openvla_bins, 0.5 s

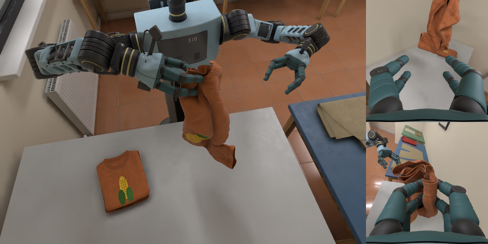R 26 -91 504, 95 26 18, -1 58 -81, 2, tips 16 -6 131, 19 12 132, -19 9 132, -19 -8 131. L 332 -140 754, -65 75 -10, -73 -60 32, 69, tips 19 43 131, 19 -43 131, -19 -43 131, -19 43 131. Base. Camera 1753, -6 -53 -84

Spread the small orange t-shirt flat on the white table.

125 127 129 182 143 138 0 128 128 128 128 128 128 128 128 128 128 128 128 123 125 123 103 129 148 159 128 128 128 128 128 128 128 128 128 128 128 128 128 128 128
